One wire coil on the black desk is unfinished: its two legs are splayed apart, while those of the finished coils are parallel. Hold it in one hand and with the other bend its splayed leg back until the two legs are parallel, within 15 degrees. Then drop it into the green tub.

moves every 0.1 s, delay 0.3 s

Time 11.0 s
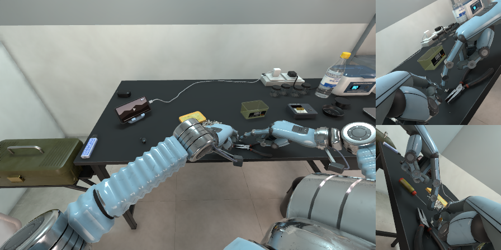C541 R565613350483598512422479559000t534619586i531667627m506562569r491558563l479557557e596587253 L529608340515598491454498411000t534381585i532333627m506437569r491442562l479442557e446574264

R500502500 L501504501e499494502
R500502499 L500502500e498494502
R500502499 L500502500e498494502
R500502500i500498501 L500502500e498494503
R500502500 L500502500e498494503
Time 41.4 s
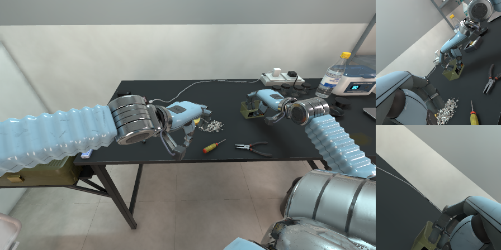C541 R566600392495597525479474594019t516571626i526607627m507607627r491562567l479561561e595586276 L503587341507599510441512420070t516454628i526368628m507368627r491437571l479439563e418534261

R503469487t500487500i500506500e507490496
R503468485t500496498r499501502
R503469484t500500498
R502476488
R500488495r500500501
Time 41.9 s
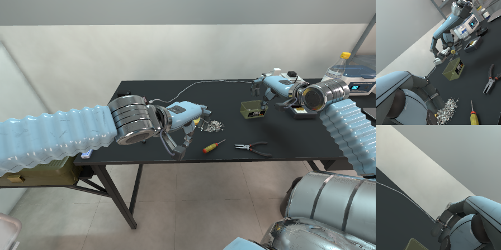C541 R567586388495597525480474594053t516554629i526623627m507623627r491563570l480560563e599581276 L503587341507599510441512420070t516454628i526368628m507368627r491437571l479439563e418534261

R500498499
hold
hold
hold
hold
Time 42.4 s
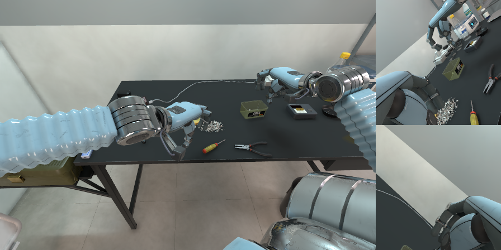C541 R568578384495597525479475594052t516555628i526623627m507623627r491563571l479560563e602577274 L503587341507599510441512420070t516454628i526368628m507368627r491437571l479439563e418534261

hold
hold
hold
hold
hold
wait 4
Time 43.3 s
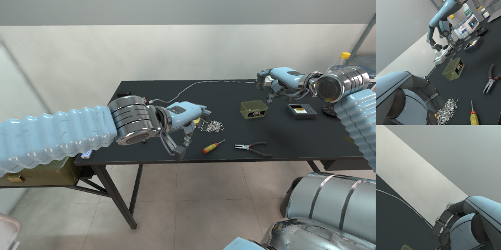C541 R568578384495597525479475594052t516555628i526623627m507623627r491563571l479560563e602577274 L503587341507599510441512420070t516454628i526368628m507368627r491437571l479439563e418534261

hold
hold
hold
hold
hold
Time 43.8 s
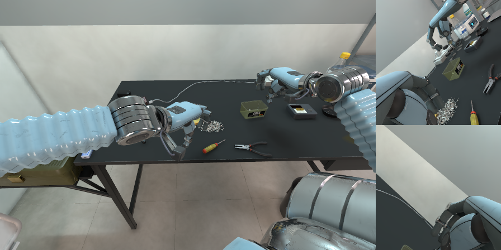C541 R568578384495597525479475594052t516555628i526623627m507623627r491563571l479560563e602577274 L503587341507599510441512420070t516454628i526368628m507368627r491437571l479439563e418534261

done
